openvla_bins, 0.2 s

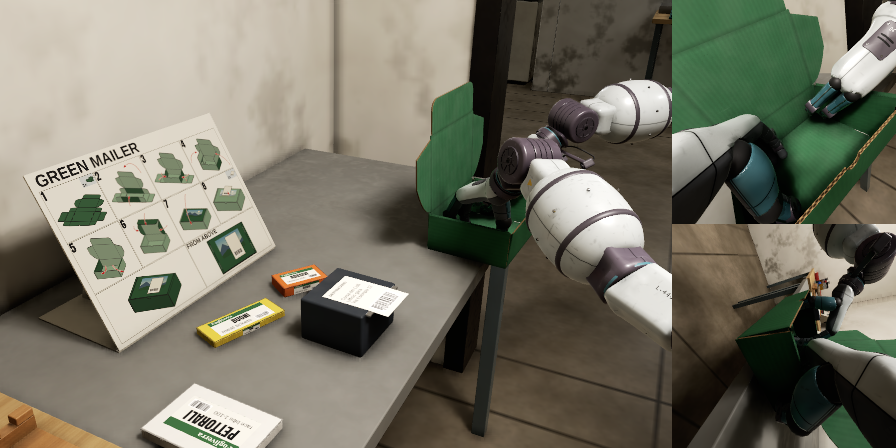R 356 -58 1478, -57 52 64, -53 36 -77, 30, tips 23 46 148, 30 90 153, 6 104 153. L 297 29 1311, 9 84 53, 65 35 -68, 65, tips 21 -15 153, 30 -100 155, 6 -100 155. Base. Camera 596, 0 -91 -42

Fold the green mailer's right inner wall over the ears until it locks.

128 128 128 128 128 128 0 128 133 127 127 123 127 128 122 127 128 128 128 128 128 128 141 128 128 128 128 128 128 128 128 128 128 128 128
